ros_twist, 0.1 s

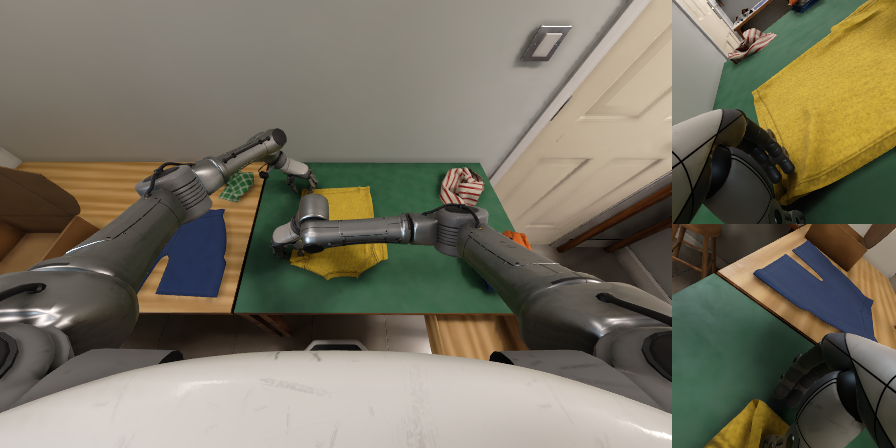R 458 149 823, -1 -9 -100, 4 100 -9, 37, tips 14 24 134, 25 77 136, 6 77 135, -11 78 131. L 737 135 823, 0 -2 -100, -8 100 -2, 37, tips 14 -24 134, 25 -77 135, 6 -77 135, -11 -78 131. Base. Head 0 56. Camera 128 1 1496, 55 0 -83, 0 -100 0

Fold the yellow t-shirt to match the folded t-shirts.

right_twist: {linear: {x: 0.001, y: -0.002, z: -0.019}, angular: {x: 0.00, y: 0.00, z: 0.00}}
right_gripper: {position: 0.037}
right_thumb: {thumb_x: 0.000, thumb_y: 0.000, thumb_z: 0.000}
right_index: {index_x: 0.000, index_y: 0.000, index_z: 0.000}
right_middle: {middle_x: 0.000, middle_y: 0.000, middle_z: 0.000}
right_ring: {ring_x: 0.000, ring_y: 0.000, ring_z: 0.000}
left_twist: {linear: {x: 0.000, y: -0.004, z: -0.009}, angular: {x: 0.00, y: 0.00, z: 0.00}}
left_gripper: {position: 0.037}
left_thumb: {thumb_x: 0.000, thumb_y: 0.000, thumb_z: 0.000}
left_index: {index_x: 0.000, index_y: 0.000, index_z: 0.000}
left_middle: {middle_x: 0.000, middle_y: 0.000, middle_z: 0.000}
left_ring: {ring_x: 0.000, ring_y: 0.000, ring_z: 0.000}
cmd_vel: {linear: {x: 0.000, y: 0.000}, angular: {z: 0.00}}
head: {pan: 0.00, tilt: 0.00}
